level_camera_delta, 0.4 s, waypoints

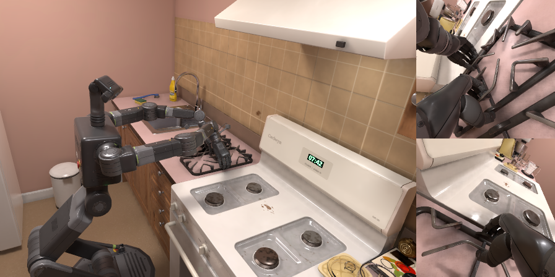R 142 817 1452, 16 97 18, 50 8 -86, 36, tips 15 18 124, 21 69 126, 4 70 125, -13 69 122, -28 66 109. L 54 818 1596, 16 97 18, -49 -8 87, 38, tips 15 -18 125, 21 -70 126, 4 -71 125, -12 -72 122, -27 -65 109. Base. Camera 1756, 2 42 91, 100 -5 0

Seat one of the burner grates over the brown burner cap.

R501490500500500500484t503533491i499480494m501489497r501494498l500498500 L501492501500500500483t503465490i499520494m501511497r500504499l500499500 B500500500
